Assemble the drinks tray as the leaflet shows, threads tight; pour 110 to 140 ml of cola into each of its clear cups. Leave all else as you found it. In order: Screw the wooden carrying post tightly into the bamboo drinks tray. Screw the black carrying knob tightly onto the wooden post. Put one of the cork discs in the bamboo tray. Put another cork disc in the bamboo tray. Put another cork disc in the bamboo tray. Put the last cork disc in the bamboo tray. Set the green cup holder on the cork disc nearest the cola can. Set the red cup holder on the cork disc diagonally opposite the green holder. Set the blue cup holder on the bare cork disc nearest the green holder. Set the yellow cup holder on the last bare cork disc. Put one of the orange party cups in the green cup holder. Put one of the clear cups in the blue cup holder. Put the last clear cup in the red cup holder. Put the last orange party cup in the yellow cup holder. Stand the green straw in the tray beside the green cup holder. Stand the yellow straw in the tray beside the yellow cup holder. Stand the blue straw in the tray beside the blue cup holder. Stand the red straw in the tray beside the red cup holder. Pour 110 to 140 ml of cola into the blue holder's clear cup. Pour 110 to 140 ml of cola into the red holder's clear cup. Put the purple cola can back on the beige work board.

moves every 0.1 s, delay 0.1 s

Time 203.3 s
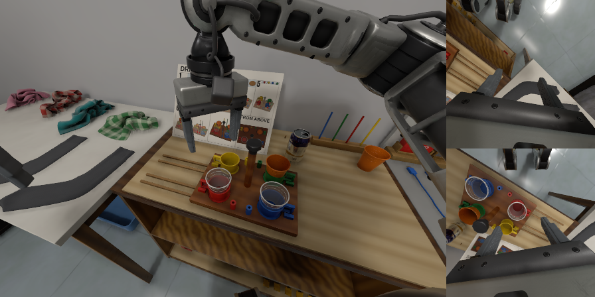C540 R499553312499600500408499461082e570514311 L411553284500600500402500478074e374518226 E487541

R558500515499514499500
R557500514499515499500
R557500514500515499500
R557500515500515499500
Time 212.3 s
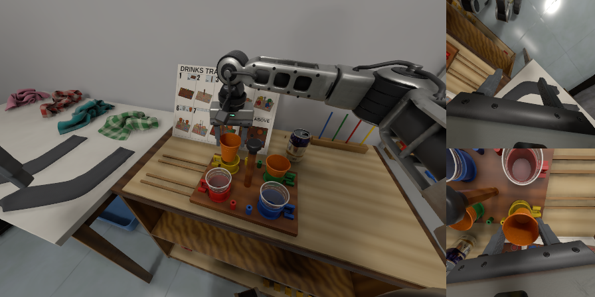C540 R507579341500600501400500507063e573528312 L411553284500600500402500478074e374518226 E487541

R500522501501500500500
R500520500501500500500
R500516500
R500511500
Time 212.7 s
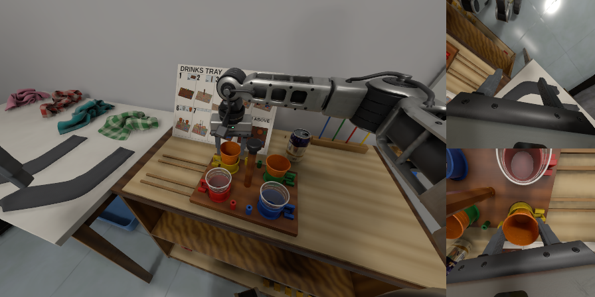C540 R507588341501600502400501507063e573532312 L411553284500600500402500478074e374518226 E487541

R500508500
hold
R500502500
hold
hold
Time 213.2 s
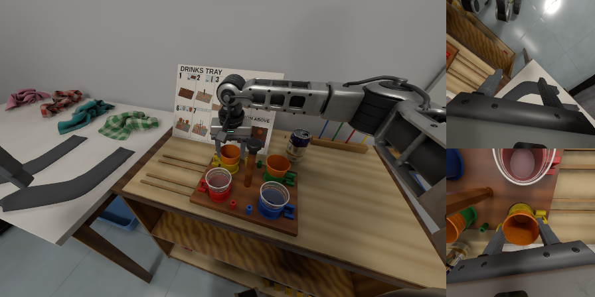C540 R507591342501600503400501507063e573533312 L411553284500600500402500478074e374518226 E487541

R501502500500500500515
hold
R500501500
hold
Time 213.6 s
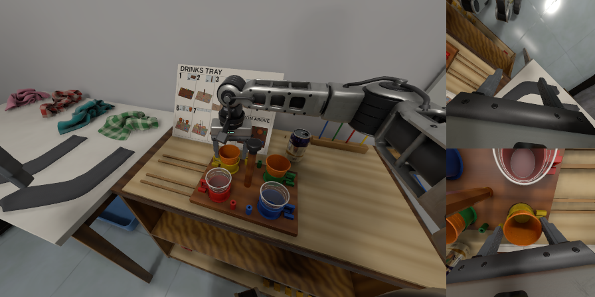C540 R507591342501600503400501507078e573534312 L411553284500600500402500478074e374518226 E487541

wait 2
R500492500
R500483500500500500497
R502469501500501500500
R507459502501502500497
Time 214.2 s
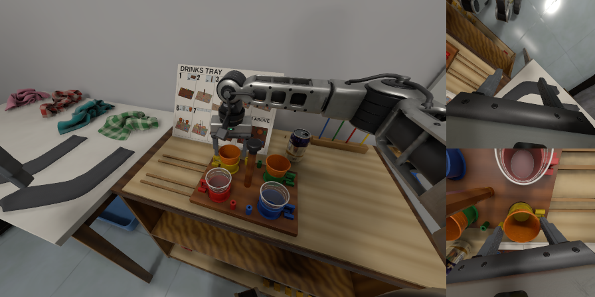C540 R507587342501600503400501507075e573532312 L411553284500600500402500478074e374518226 E487541

R517457506502504500500
R529463510503505499497
R542476514504506499500
R550489517504507500497
